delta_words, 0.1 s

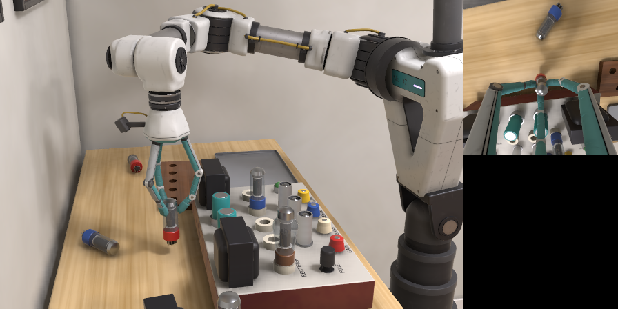R -124 468 985, 0 100 -1, 50 1 87, 24, tips 0 -17 199, 18 10 199, -15 9 199. Base. Camera 570, 0 34 94, 100 1 0

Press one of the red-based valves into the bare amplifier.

R right 12 up 54 near 5 tipaway 0 close 15t500512496i482489493m518489494 B500500500
